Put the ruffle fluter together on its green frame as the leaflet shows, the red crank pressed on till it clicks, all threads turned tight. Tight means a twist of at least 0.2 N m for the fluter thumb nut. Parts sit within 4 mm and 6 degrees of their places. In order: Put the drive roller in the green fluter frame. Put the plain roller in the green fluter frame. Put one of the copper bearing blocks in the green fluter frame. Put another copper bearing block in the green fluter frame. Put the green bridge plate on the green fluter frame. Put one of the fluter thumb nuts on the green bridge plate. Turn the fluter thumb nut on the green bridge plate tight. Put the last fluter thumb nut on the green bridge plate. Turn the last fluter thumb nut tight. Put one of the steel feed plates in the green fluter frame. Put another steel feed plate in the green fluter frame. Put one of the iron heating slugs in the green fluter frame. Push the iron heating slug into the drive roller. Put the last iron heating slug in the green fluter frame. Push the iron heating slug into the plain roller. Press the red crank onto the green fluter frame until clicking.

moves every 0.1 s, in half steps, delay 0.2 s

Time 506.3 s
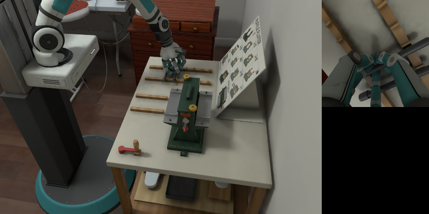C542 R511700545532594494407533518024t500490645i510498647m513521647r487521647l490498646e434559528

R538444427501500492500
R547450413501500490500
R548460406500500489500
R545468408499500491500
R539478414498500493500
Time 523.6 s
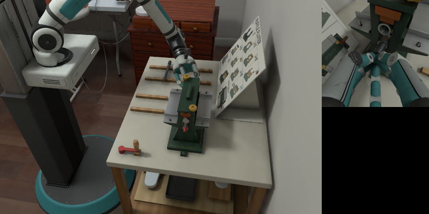C542 R524684491524549416432570522011t500486647i512496647m508511647r493511647l488496647e448573527

R470482598539480516500t500489500i510497499m507509500r493509500l489496500
R461484601545476516500t500490500i510497500m507509500r493509500l489497500
R456488601548474515500
R450492599549472513500
R445500595547470512500
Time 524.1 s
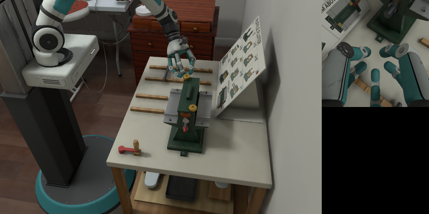C542 R517681515529574440421554528038t500472647i526492646m516521646r485521646l475492646e436561529

R442506588541470510500
R441512579535474508500
R444514563530478506500
R449514550524482504500
R458512536518486504500
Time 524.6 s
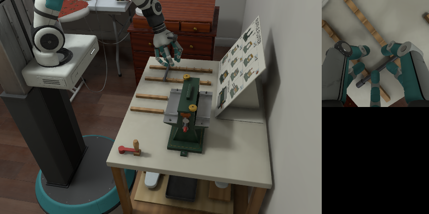C542 R503684541532592480410537523043t500470647i529491647m518524647r483524646l472491646e421551526

R471510524512490502500
R485504512
R493502502
R496500499502500501500
hold
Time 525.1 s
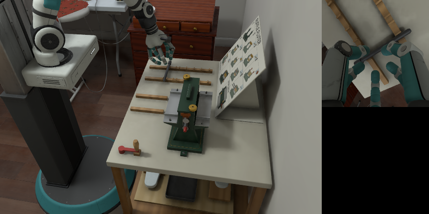C542 R495686549532594493407533518043t500470647i529491647m518524647r483524646l472491646e416548526

R499498497
R501504498
R505520498
R511536498
R514544496
